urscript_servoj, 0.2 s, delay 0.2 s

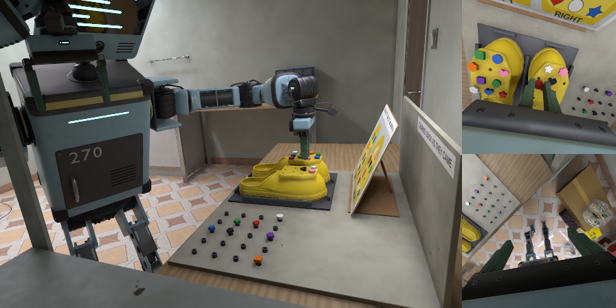R joints 139 26 -72 95 -63 114 -101, 419 -107 407, 0 0 -100, 0 -100 0, 110. L joints 106 71 -76 87 -93 95 -136, 498 506 150, 1 -1 -100, 48 -88 2, 18. Torso joints 426. Base. Camera 1091 -239 440, -77 58 -28, 62 78 -10
servoj([2.4246, 0.4481, -1.2595, 1.6603, -1.1068, 1.9971, -1.7658]) # right
rq_move(0) # right
servoj([1.8526, 1.2429, -1.3199, 1.5129, -1.6192, 1.6625, -2.3795]) # left
rq_move(214) # left
set_torso([0.426])
set_base([0.000, 0.000, 0.0000])

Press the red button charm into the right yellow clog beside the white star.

servoj([1.8119, 1.2473, -1.3300, 1.5198, -1.6281, 1.6144, -2.3772]) # left
rq_move(254) # left
